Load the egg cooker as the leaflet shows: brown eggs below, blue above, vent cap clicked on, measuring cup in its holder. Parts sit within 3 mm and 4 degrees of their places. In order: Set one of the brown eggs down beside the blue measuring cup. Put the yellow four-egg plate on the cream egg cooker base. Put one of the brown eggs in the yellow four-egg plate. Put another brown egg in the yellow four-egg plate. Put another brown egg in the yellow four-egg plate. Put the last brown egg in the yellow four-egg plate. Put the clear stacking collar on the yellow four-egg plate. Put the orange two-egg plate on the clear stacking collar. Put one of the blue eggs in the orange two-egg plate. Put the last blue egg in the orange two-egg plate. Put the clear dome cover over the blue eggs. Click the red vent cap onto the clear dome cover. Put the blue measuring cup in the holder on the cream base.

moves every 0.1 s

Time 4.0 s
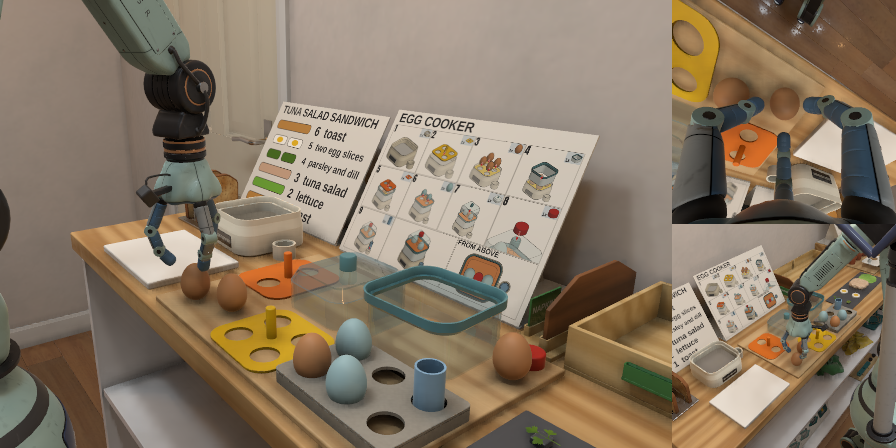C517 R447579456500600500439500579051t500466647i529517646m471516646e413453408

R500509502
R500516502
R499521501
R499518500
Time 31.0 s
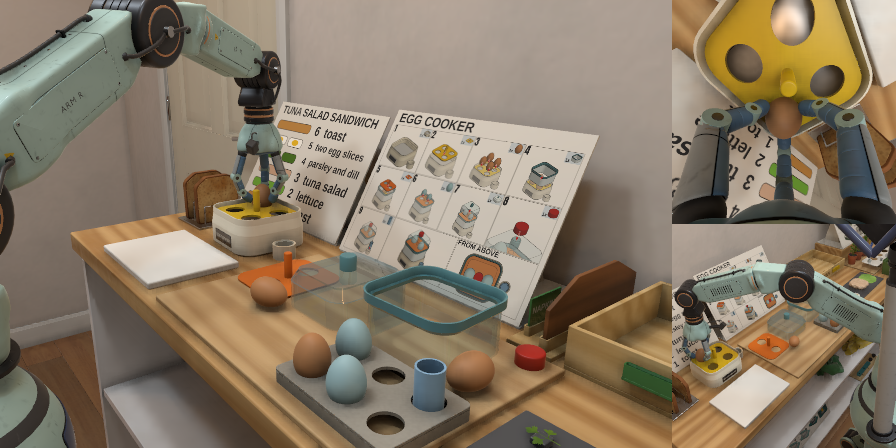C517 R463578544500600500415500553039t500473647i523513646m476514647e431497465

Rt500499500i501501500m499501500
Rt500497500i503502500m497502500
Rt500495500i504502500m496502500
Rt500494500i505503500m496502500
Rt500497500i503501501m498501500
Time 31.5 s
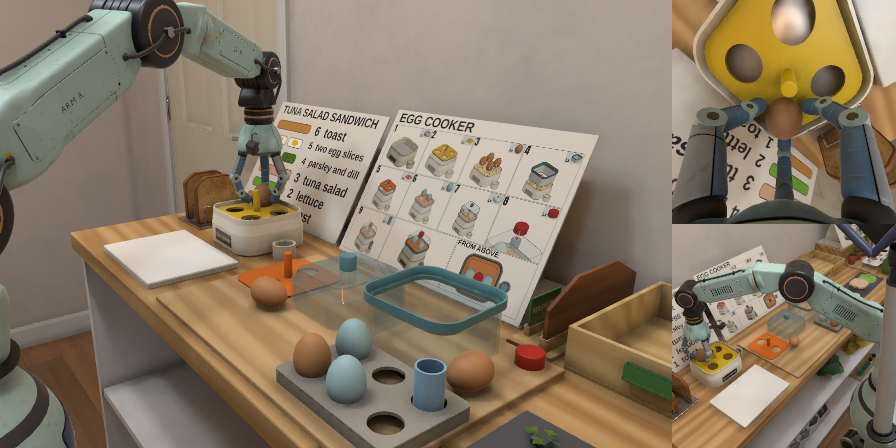C517 R463578544500600500415500553049t500467647i527516646m472517647e431497466

Ri501500500
hold
Rm501499500
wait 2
R500492500
R500483499
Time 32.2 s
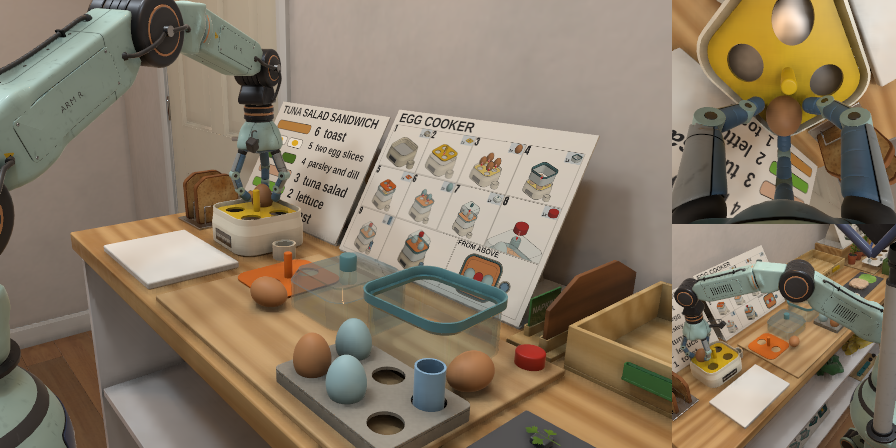C517 R463575544500600500415500553050t500466647i528516646m472516647e431497465

R501475494
R502472487i501501500m499501499
R506480472500499501500
R509493457500498501500m499500500
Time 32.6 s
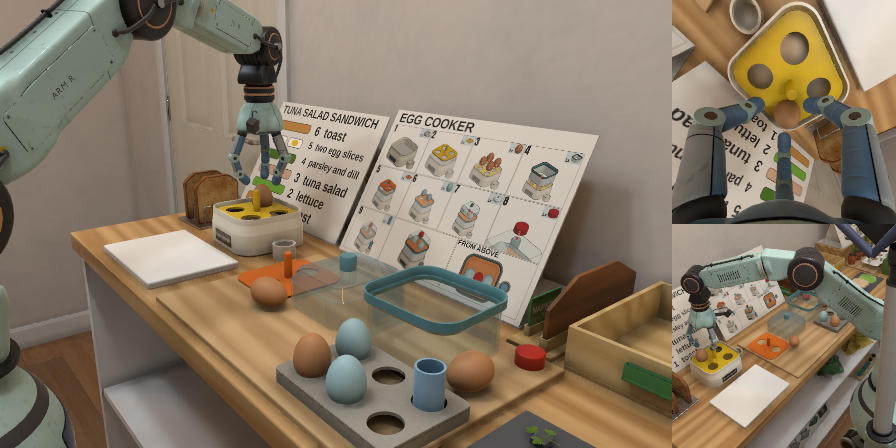C517 R465566535500600500415500552051t500466647i529517646m471517646e430488459

R511500449500498500500
R511502448499498500500
R511503447499498500500
R511504446499498500500
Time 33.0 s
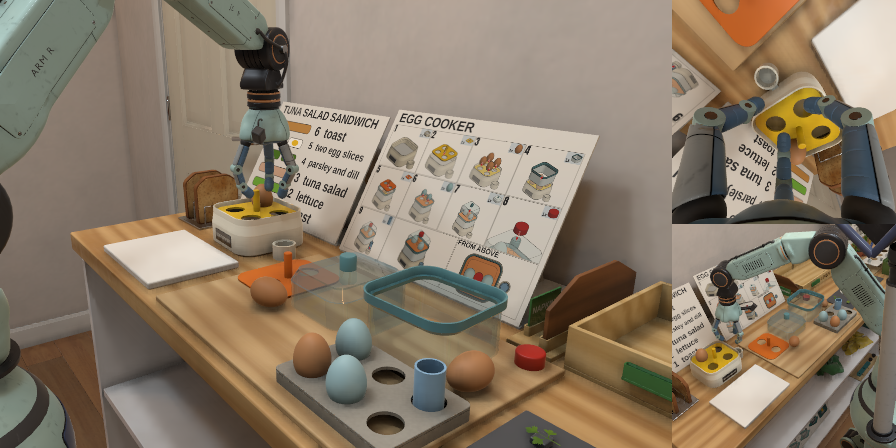C517 R469568512500600501413499549052t500466647i529517646m471517647e430473444

R511503446499498500500
R511503447499497500500
R511504448
R511504448499498500500
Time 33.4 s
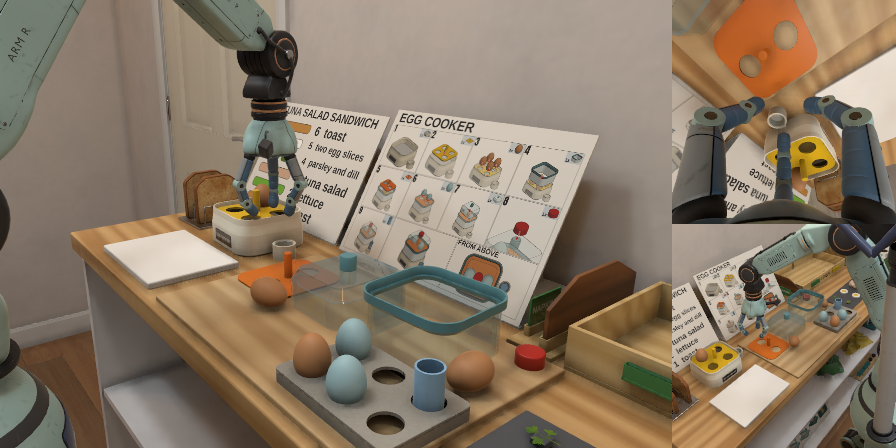C517 R474569489499600500411499547052t500466647i529517646m471517647e429464430

R512504447499498499500
R512504446500498499500
R511503447500498500500
R511503447499498500500
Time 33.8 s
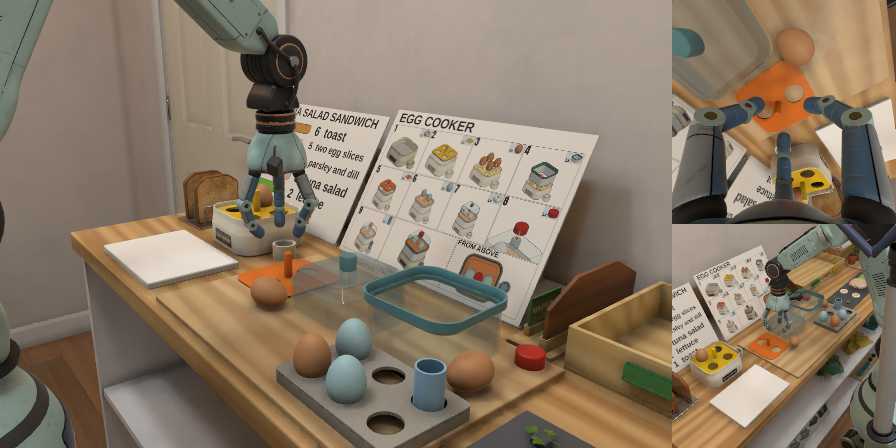C517 R479571465500600501410499543052t500466647i529517646m471517647e427459418

R511504448498498500500
R511504448499498500500
R511504446499497499500
R511504448
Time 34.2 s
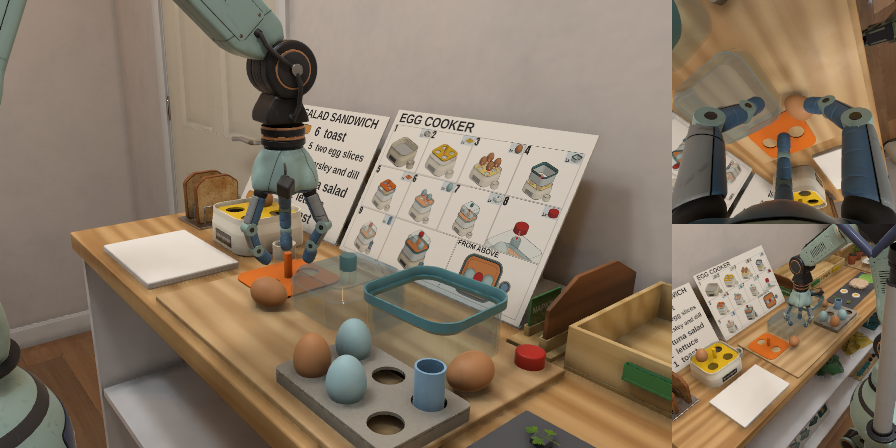C517 R484573442500600501408500540052t500466647i529517646m471517647e425456410

R511504448499498500500
R512504446499498500500
R512504446499498500500
R511504447499498500500
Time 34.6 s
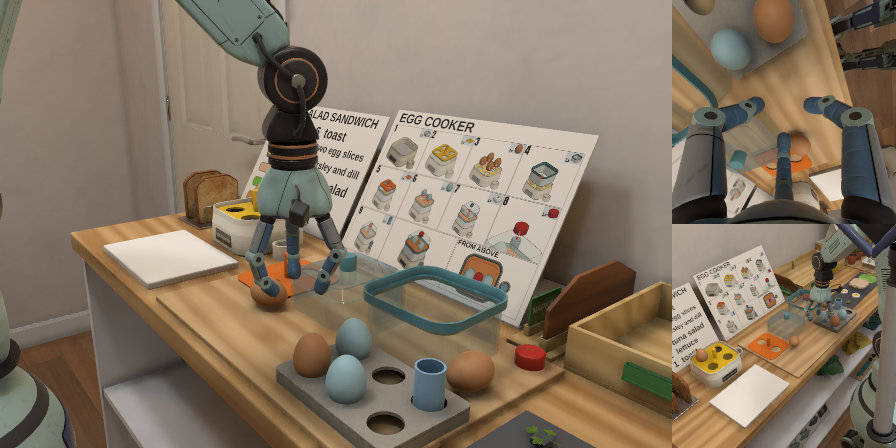C517 R488574419499600501407499537052t500466647i529517646m471517647e425455404

R511504448498498499500
R510505452498498499500
R507506466499498500500
R505507479
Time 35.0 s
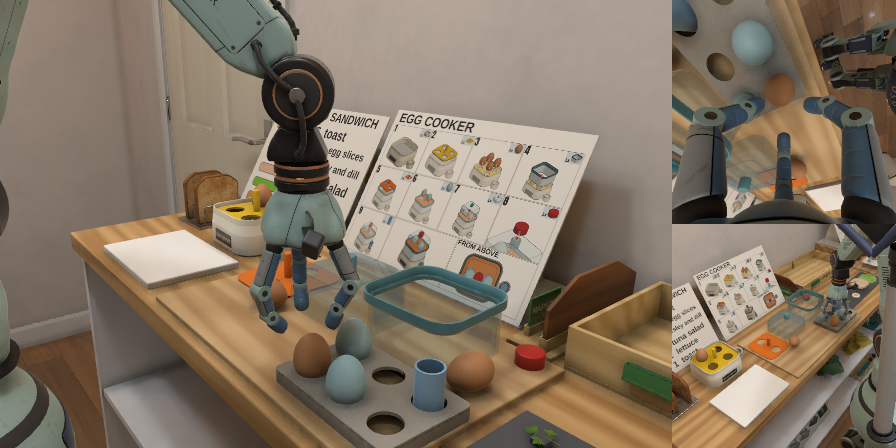C517 R492577401500600501406499535052t500466647i529517646m471517647e428455400

R503504491
hold
R500500500
hold
hold
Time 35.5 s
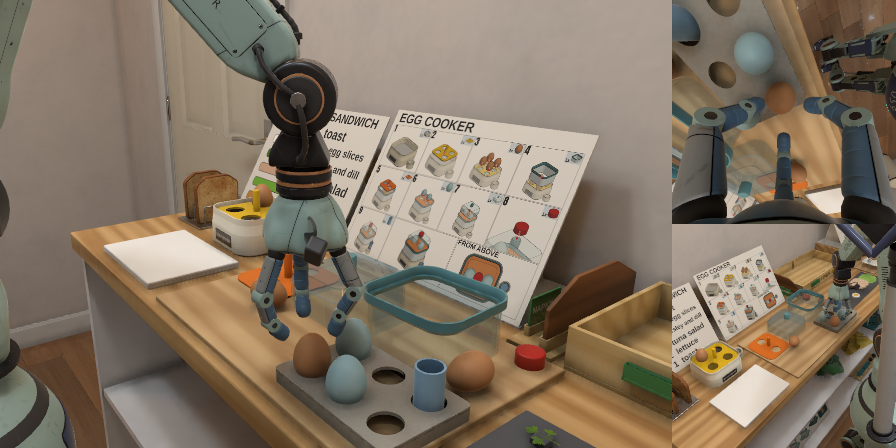C517 R492577400500600500406500535052t500466647i529517646m471517647e429456400

R503504498
R505508496
R504515497
R501521499
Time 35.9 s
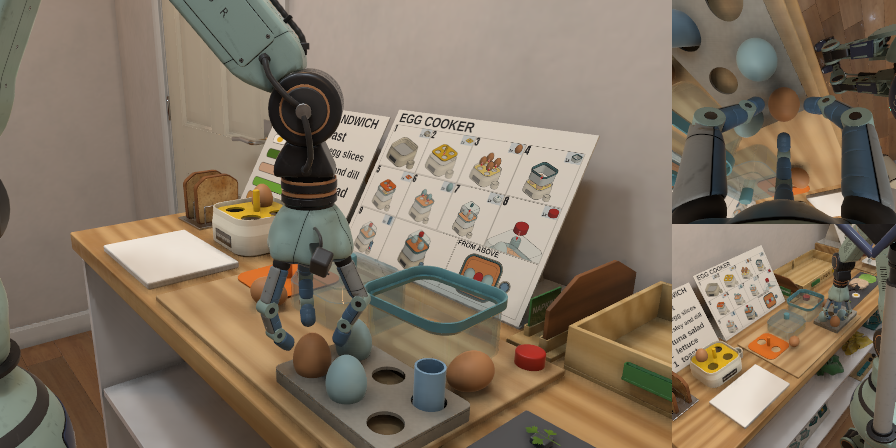C517 R494581398500600500406500535052t500466647i529517646m471517647e432457400

R500520500
R500514500
R500506500
hold
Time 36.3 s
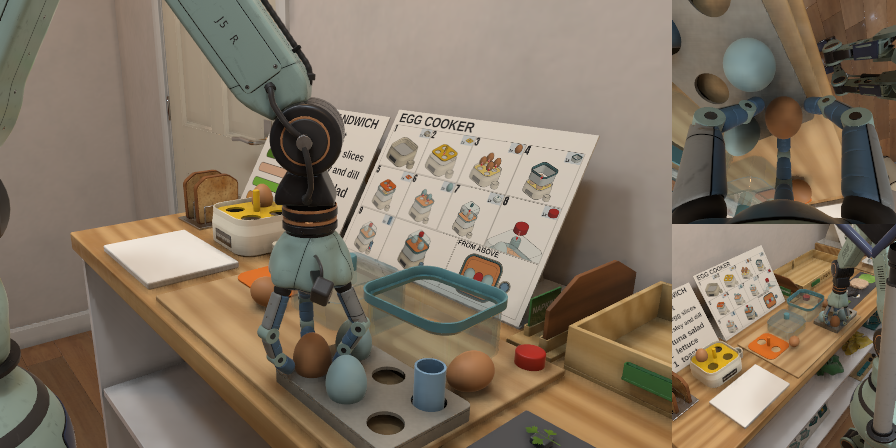C517 R494587399500600500406500535052t500466647i529517646m471517647e437459400

hold
Rt500506499i496498500m505498500
hold
Rt500506500i496498500m505497500
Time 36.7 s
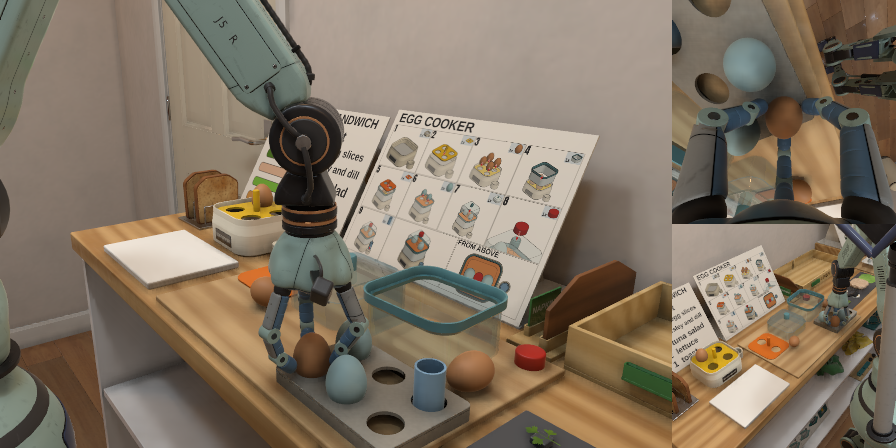C517 R494587399500600500406500535044t500471647i526515646m475515647e437459400

Rt500501500i496497500m505497500
Rt500499500i496497500m505497500
Rt500504499i497498499m504498499
Rt500508497i493496497m507496496
Rt500511496i489494495m511494494
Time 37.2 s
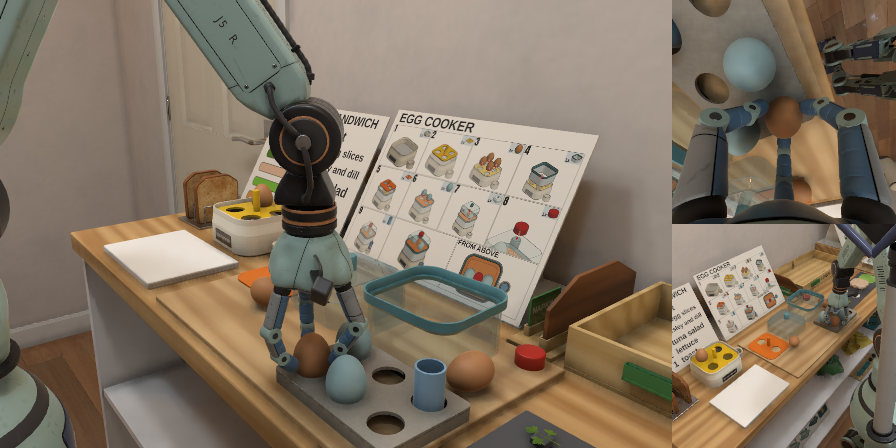C517 R494587399500600500406500535040t500472646i525514646m476514647e437459400

hold
Rt500509497m510493496
hold
hold
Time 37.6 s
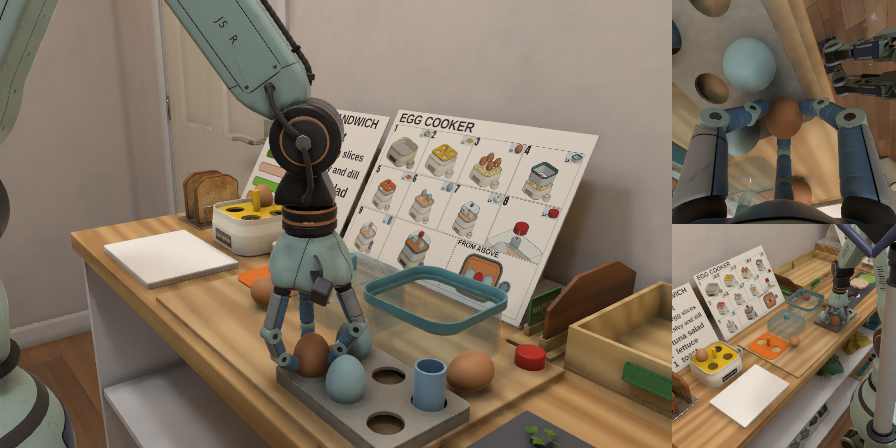C517 R494587399500600500406500535039t500472646i524514646m476513646e437459400

hold
R500493500
R500483501
R499472505
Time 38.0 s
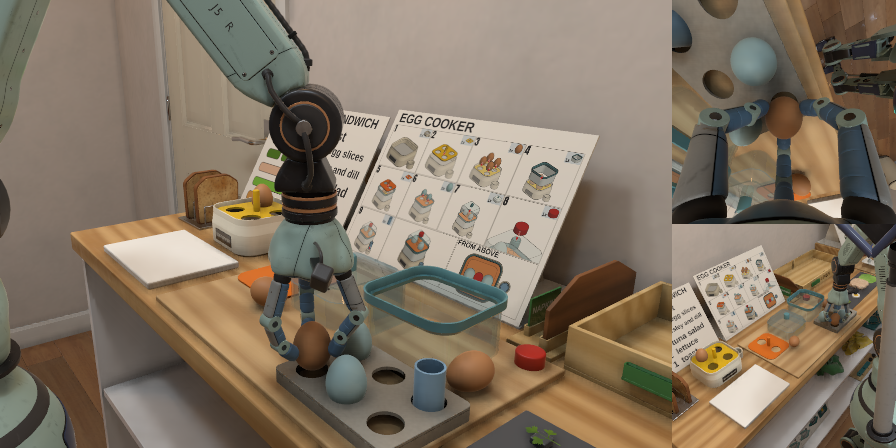C517 R494582399500600500406500535039t500472646i524514646m476513646e434458400

R498466513
R495472529
R493483544
R493491551
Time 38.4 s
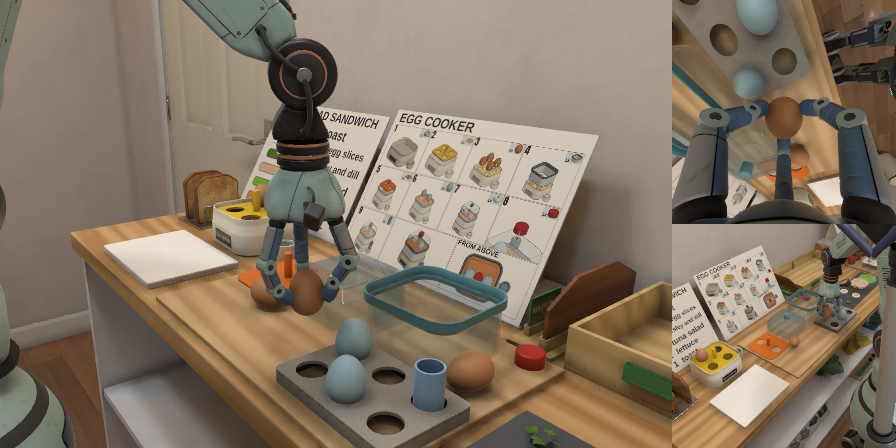C517 R491572413500600500406500535039t500472646i524514646m476513646e425455402

R492495553500501500500
R491497553
R491498554501501501500
R491499554
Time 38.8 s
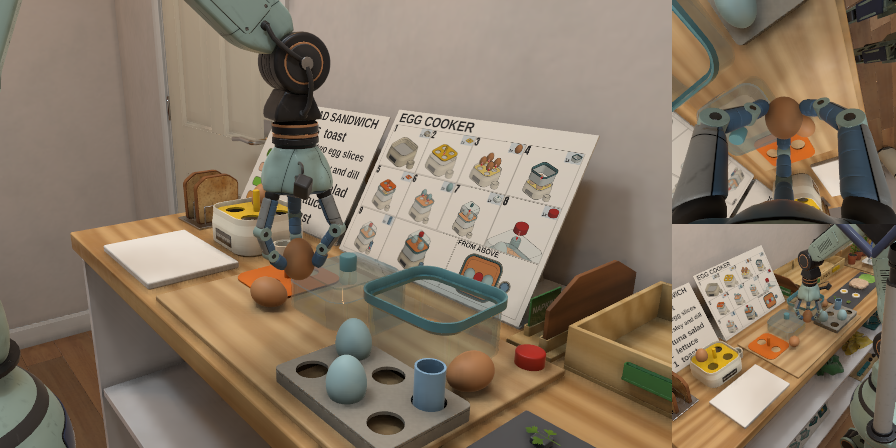C517 R488570436500600499407501536039t500472646i524514646m476513646e425455407

R492500554
R492500555502501500500
R491500555
R491500555
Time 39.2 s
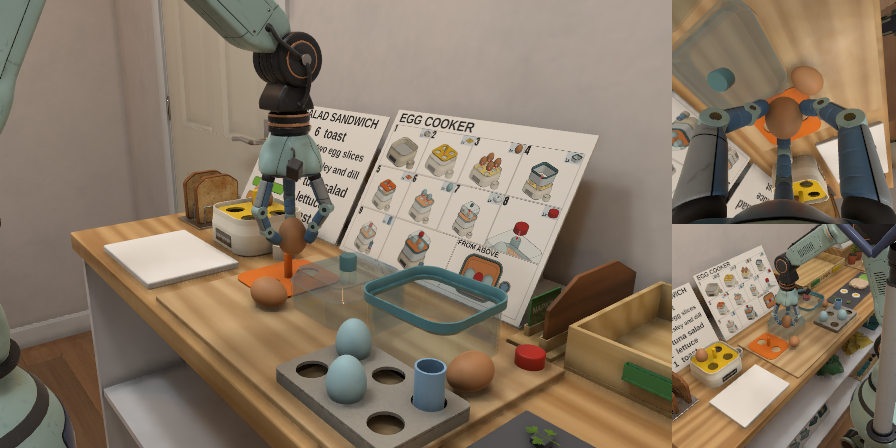C517 R484570460500600499407501537039t500472646i524514646m476513646e427458414

R491500554501501501500
R492500554
R492500554501501500500
R491500554
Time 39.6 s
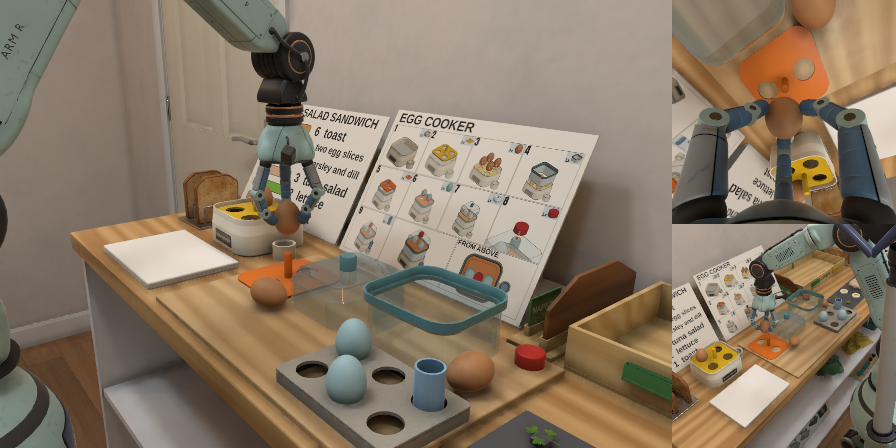C517 R481570484500600499408501539039t500472646i524514646m476513646e431463425

R491500554
R491500554501501500500i491493496m511495496
R491500554
R492500553
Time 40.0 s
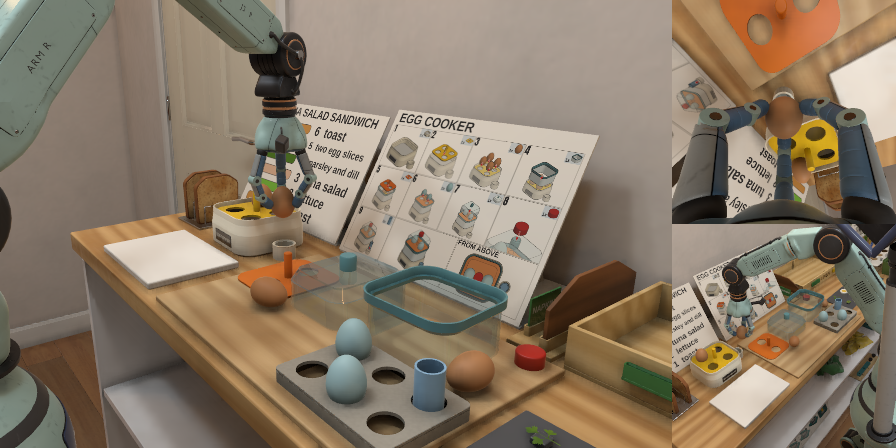C517 R477570507500600499408501539040t500472646i525514646m477514646e433471439

R492500553501501501500
R491503551
R492506545
R495511531
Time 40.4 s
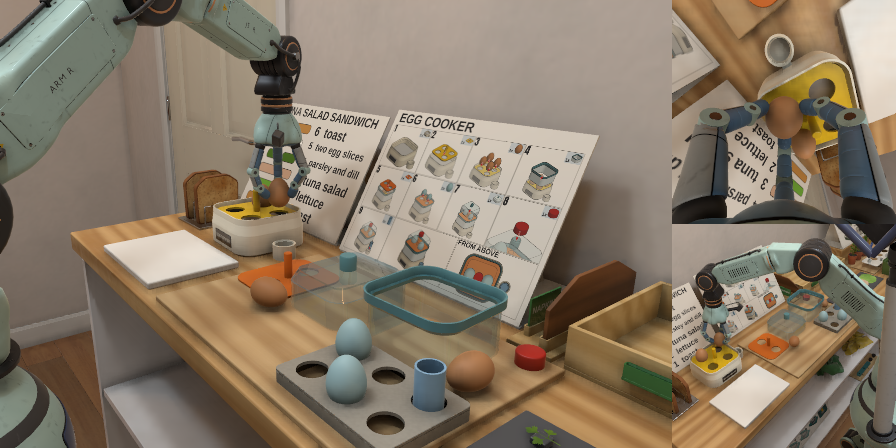C517 R473571528500600500408500540039t500472646i525514646m477514646e434484453

R498513515i489494496m510493496
R500508504
hold
hold
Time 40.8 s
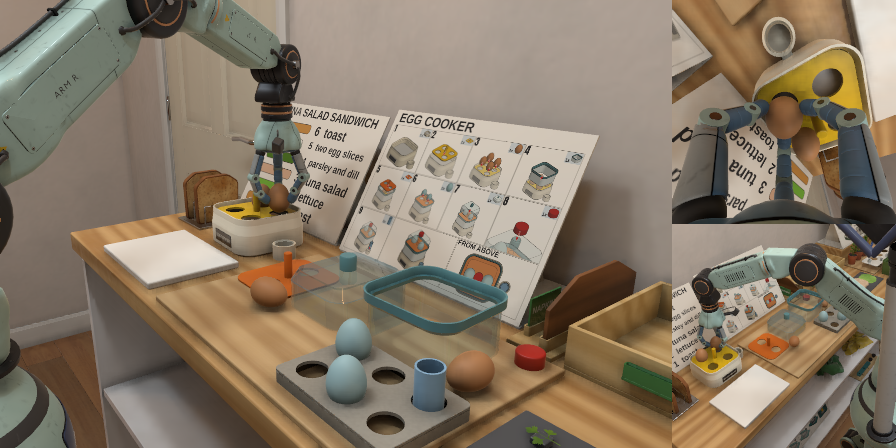C517 R473574530500600500408500540039t500472646i525514646m477514646e435487456

hold
hold
R500504499500501500500
R499508499
R499509500
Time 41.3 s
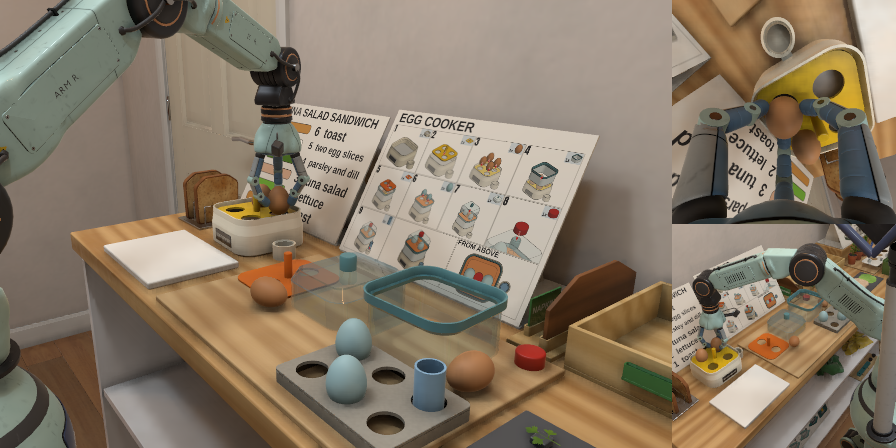C517 R473576530500600500409500541039t500472646i525514646m477514646e435488456

R500507500t500507498i492495497m507495497
R500504500t500502499i497498499m503498499
Rt500499500i501501500m499501500
Rt500497500i503501500m497502500
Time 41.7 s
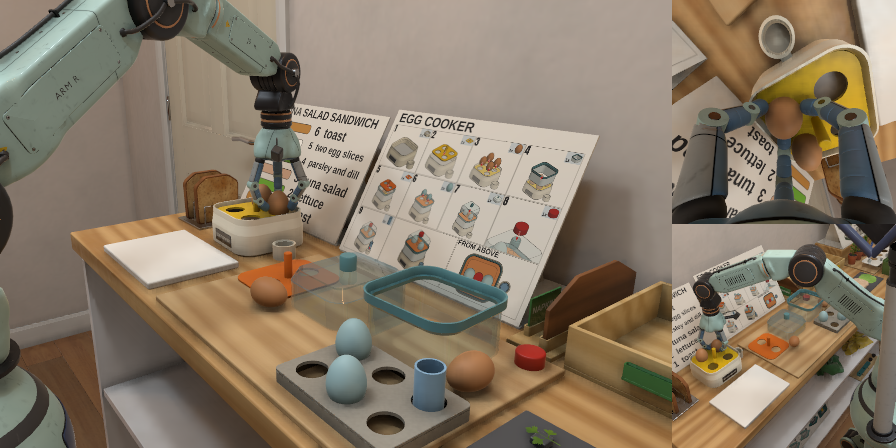C517 R473578530500600500409500541042t500471646i526515646m475514646e435488457

Rt500497500i503502500
Ri502501500
Rt500498500m498501500
hold
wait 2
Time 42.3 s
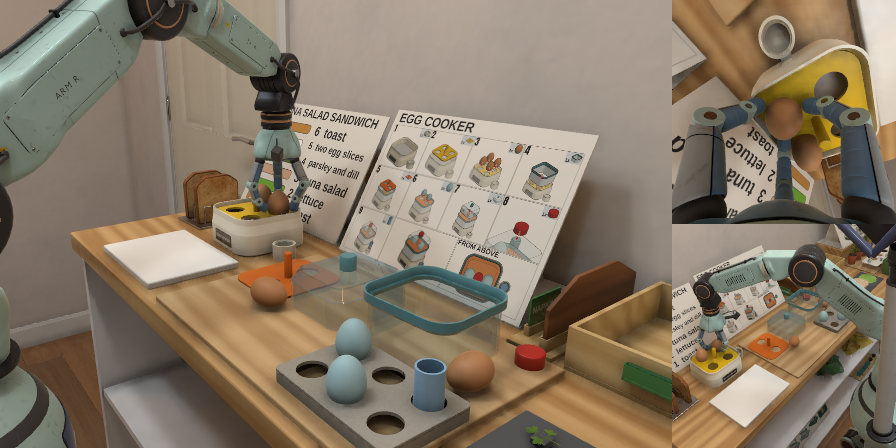C517 R473578530500600500409500541049t500468646i528516646m472516646e435488457

R500492500
R500482500i501500500
R501469498
R501461492500501501500t500494500i506503500m494503500
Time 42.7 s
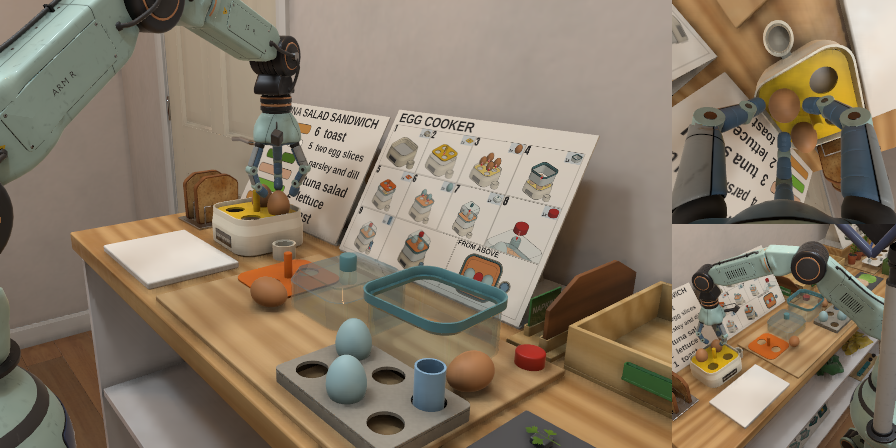C517 R473568529500600500409500541050t500467646i529516646m472516646e434486455

R503468477500504504500t500492500i506504500m493504500
R505483462500506506500t500494500
R506495452501508507500
R506501446501509508500
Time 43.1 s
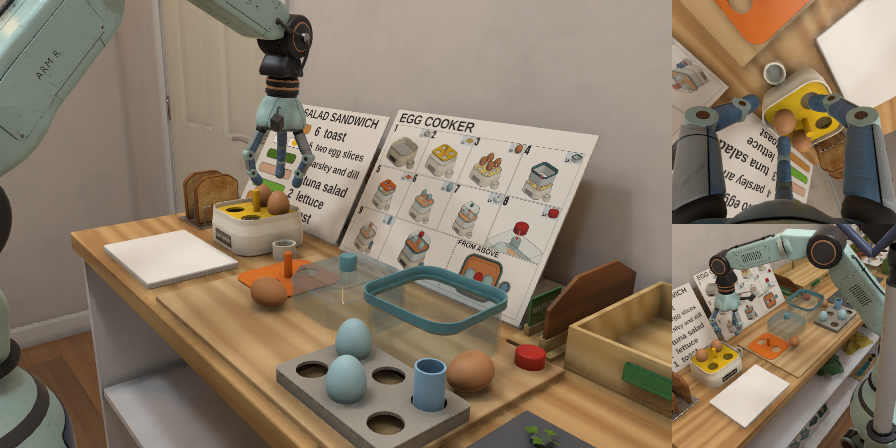C517 R475562512491600503414491550064t500460646i534520646m465520646e434475443

R507506445500510509500
R507508446499509509500
R507509446499509509500
R507509445499509509500
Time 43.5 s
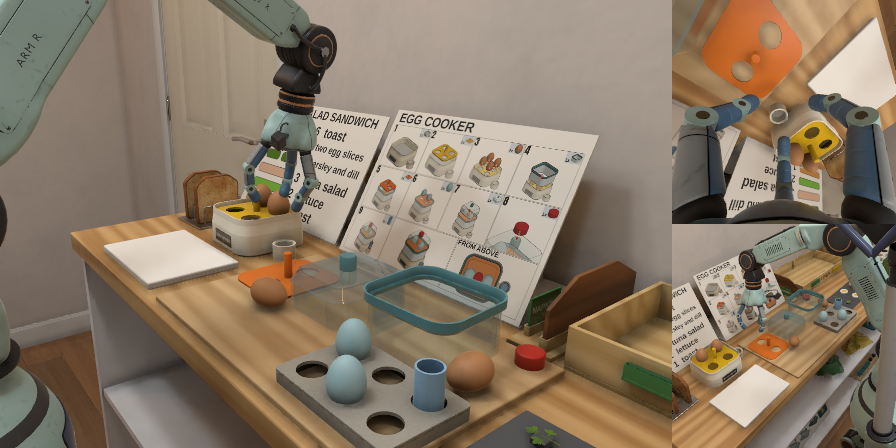C517 R477565488478597505424480562064t500460646i534520646m465520646e436467430

R507509445499509509500
R507509446498509508500
R507510445498509509500
R506511447498508509500
